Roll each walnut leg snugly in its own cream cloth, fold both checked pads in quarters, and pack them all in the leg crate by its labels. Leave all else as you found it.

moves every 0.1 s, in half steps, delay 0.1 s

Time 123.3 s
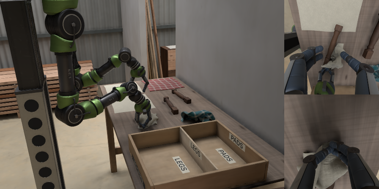C521 R494668571500600500403501477000t500497645i512503646m488505646e415616507 L489635620499600500598501517045t500532646i512470647m488470647e395617619

L507560468499510497500
L506562470498510499500
L507562468500514500500
L507562468500516500500
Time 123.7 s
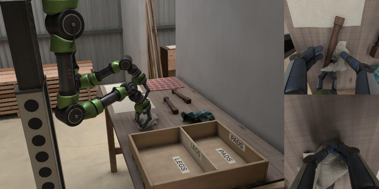C521 R494668571500600500403501477000t500497645i512503646m488505646e415616507 L490645615500600500599500511045t500532646i512470647m488470647e391617619

L506562470501516498500
L503562477498514499500
L502562486498510499500
L500560494500506500500
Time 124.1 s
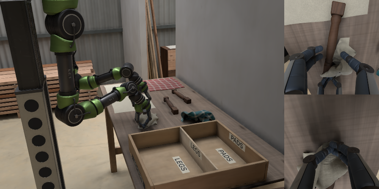C521 R494668571500600500403501477000t500497645i512503646m488505646e415616507 L491656610499600500600501502045t500532646i512470647m488470647e390617620

L499554497
L498542499
L498530499
L498516499
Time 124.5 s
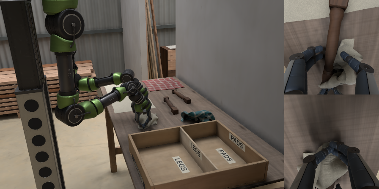C521 R494668571500600500403501477000t500497645i512503646m488505646e415616507 L491665610499600500600501500045t500532646i512470647m488470647e389617620

L498508499
hold
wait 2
Lt500495500i500506500m500506500
hold
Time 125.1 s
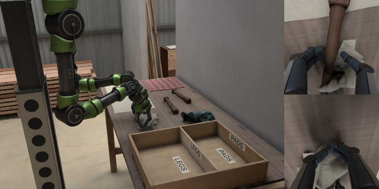C521 R494668571500600500403501477000t500497645i512503646m488505646e415616507 L491666610499600500600501501045t500532646i512470647m488470647e388617620

Lt500495500i500506500m500506500
Lt500495500i500506500m500506500
Lt500495500i500506500m500506500
Lt500495500i500506500m500501500
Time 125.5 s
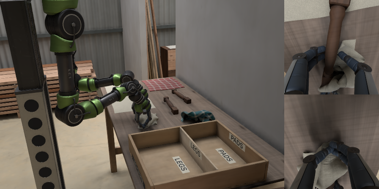C521 R494668571500600500403501477000t500497645i512503646m488505646e415616507 L491666610499600500600501501032t500526646i512477647m488477647e388617620

Lt500495500i500506500
Lt500496499i500504499m500505499
Lt500490496i500509496m500511497
Lt500483493i500515494m500516495
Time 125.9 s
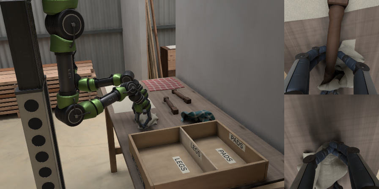C521 R494668571500600500403501477000t500497645i512503646m488505646e415616507 L491666610500600500600500501027t500522646i512480648m488478647e388617620

Lt500482493i500515495m500516495
Li500515495
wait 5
L499498502
L498498506500498500500
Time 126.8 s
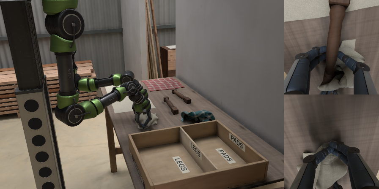C521 R494668571500600500403501477000t500497645i512503646m488505646e415616507 L491666610499600500600501500024t500521645i512481647m488480647e388617620

L498498510
L497498512500496500500
L497496514500496500500
L497496514500494500500
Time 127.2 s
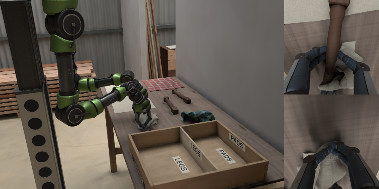C521 R494668571500600500403501477000t500497645i512503646m488505646e415616507 L491666612499600500600501502024t500521645i512481647m488480647e388617620

L497496514
L497498514501496498500
L497498514501496498500
L497498514500496500500
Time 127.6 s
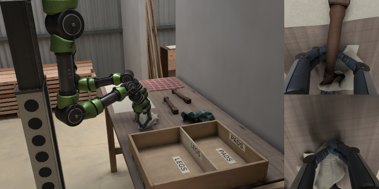C521 R494668571500600500403500477000t500497645i512503646m488505646e415616507 L491666614500600500600500505024t500521645i512481647m488480647e387617620

L497496514500494500500
L497496514
L497496514500496500500
L497496514500496500500
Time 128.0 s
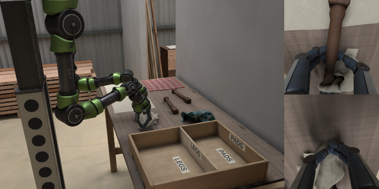C521 R494668571500600500403501477000t500497645i512503646m488505646e415616507 L490665617500600500600500507024t500521645i512481647m488480647e387617620

L497496514500494500500
L495496513
L495496513500496500500
L497496512500496500500
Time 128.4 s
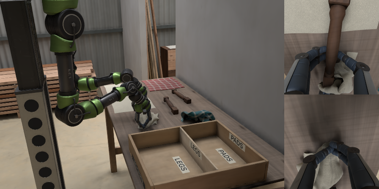C521 R494668571500600500403501477000t500497645i512503646m488505646e415616507 L490665619500600500599500510024t500521645i512481647m488480647e386617620

L498498510
L499498508500496500500
hold
hold
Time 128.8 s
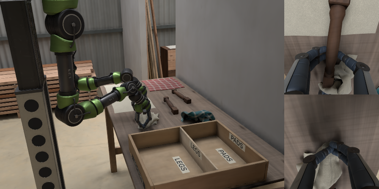C521 R494668571500600500403501477000t500497645i512503646m488505646e415616507 L490665621500600500599500512024t500521645i512481647m488480647e386617619

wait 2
L498498499
L496496500
L493496501500498500500
L490496504500496500500
L489494506
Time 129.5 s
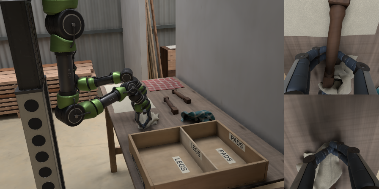C521 R494668571500600500403500477000t500497645i512503646m488505646e415616507 L489665621500600500599500513024t500521645i512481647m488480647e386617619

L489494506500494500500
L489494506
L486494507502494501500
L486494507502494501500
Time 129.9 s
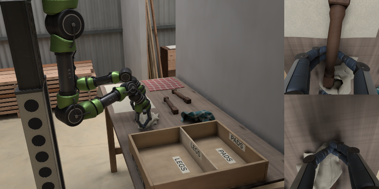C521 R494668571500600500403501477000t500497645i512503646m488505646e415616507 L487664623500600499599500516024t500521645i512481647m488480647e384616619

L486494507
L486494507500494500500
L488494508
L489494506501494498500
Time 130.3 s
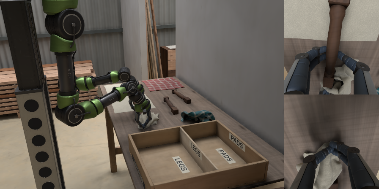C521 R494668571500600500403501477000t500497645i512503646m488505646e415616507 L485663624499600500598501519024t500521645i512481647m488480647e383616619

L489494506
L487494505500494500500
L486494507500494500500
L486494507500494500500
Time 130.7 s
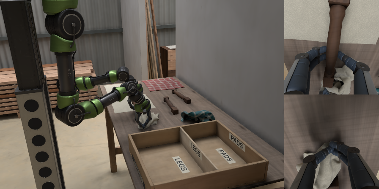C521 R494668571500600500403501477000t500497645i512503646m488505646e415616507 L483663625500600500598500522024t500521645i512481647m488480647e381616619

L486494507
L489494506500496500500
L490494504500496500500
L492496503
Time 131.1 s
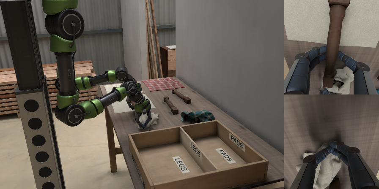C521 R494668571500600500403501477000t500497645i512503646m488505646e415616507 L481662627500600500597500524024t500521645i512481647m488480647e379616619

L495496502
hold
hold
hold
